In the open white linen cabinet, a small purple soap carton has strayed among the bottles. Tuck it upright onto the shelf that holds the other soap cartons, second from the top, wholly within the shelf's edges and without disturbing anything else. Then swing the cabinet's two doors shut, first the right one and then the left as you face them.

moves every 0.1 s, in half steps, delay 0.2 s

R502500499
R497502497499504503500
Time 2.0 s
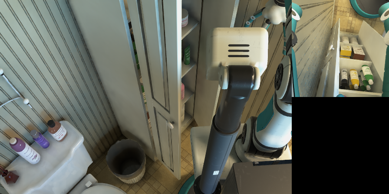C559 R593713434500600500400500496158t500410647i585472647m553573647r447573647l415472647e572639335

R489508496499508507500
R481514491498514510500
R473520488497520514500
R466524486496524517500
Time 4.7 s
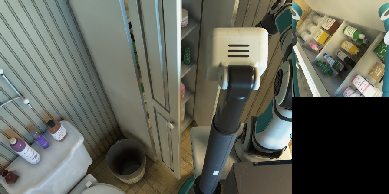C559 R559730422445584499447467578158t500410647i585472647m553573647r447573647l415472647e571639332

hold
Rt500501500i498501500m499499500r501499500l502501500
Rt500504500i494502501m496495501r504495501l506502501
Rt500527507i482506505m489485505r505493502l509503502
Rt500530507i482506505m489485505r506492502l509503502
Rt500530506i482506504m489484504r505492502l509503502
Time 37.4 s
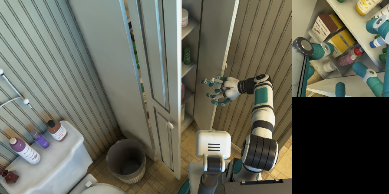C559 R554818438423556530551527581059t500472647i565479647m517523647r468545647l450484647e570738334

R564566507492534501500
R557562511490534502500
R550558515488534503500
R541558519487534506500
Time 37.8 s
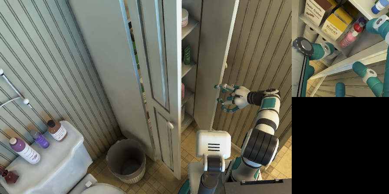C559 R570835440433558547571533562059t500472647i565479647m517523647r468545647l450484647e572738340

R532560523485534506500
R514566533485532504500
R497568543486526504500
R482558538492514501500
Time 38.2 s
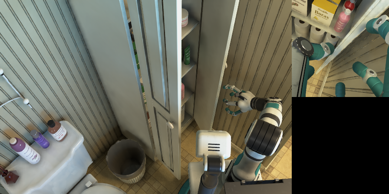C559 R577847444442560555581541541059t500472647i565479647m517523647r468545647l450484647e577738349

R471544530498504496500
R470526517504496494500
R475512507507490495500
R478504501508486494500
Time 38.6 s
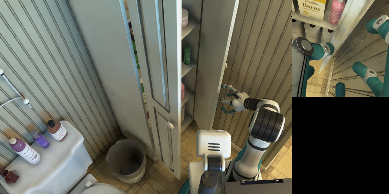C559 R573859452447563556584543532059t500472647i565479647m517523647r468545647l450484647e581740359

R480500498510484493500
R474500496510482493500i501497500
R468502496511480495500i501495499
R461502499513478494500i501493499
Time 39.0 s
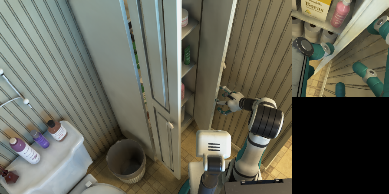C559 R567860452443562554582535546059t500472647i566481647m517523647r468545647l450484647e581741361

R451500503515476494500i501492498
R435500510515472494500
R422500516513472494500i500496500
R416500523509476496500i500500501
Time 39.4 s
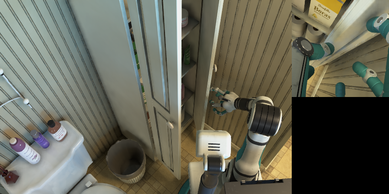C559 R556861453436559549573526563059t500472647i566475646m517523647r468545647l450484647e580741364

R414498528507480497500i500505502
R424498530504488498500i500510502
R436498528500494500500i499511502
R449498524i499503500
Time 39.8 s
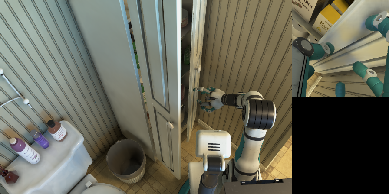C559 R539861458431559543564521574059t500472647i567477647m517523647r468545647l450484647e575743371

R464498522499500503500i499498499
R473496518i500494499
R478498514498502501500i501493499
R482496510496502502500i503493499
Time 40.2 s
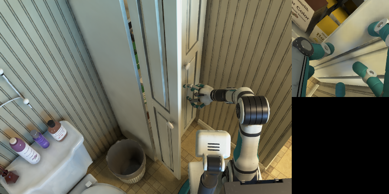C559 R529861464430558541563522574059t500472647i565482647m517523647r468545647l450484647e573745375

R488498507i501498500
R493498503i501501500
Ri502504501
R498500501i505506500
